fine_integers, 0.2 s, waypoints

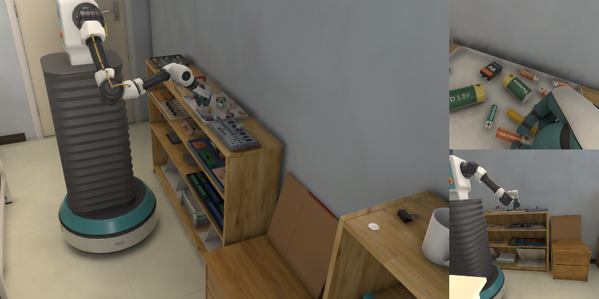R 458 -370 915, 5 29 -95, 98 -19 0, 2, tips 15 33 124, 16 57 126, 7 44 67, -10 41 60, -21 41 54. Base. Camera -223 -2069 1723, 37 78 -50, 91 -42 3
45778,-37020,91502,-22536,-18659,-3418,225,1513,3321,12448,1597,5727,12581,656,4364,6719,-1003,4052,5956,-2143,4073,5380,0,0,0

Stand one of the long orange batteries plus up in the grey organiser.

46292,-42455,93178,-23957,-20005,-294,0,1551,4008,12270,1682,5108,12401,656,4364,6819,-1020,4071,5920,-2143,4073,5480,-2,5,1
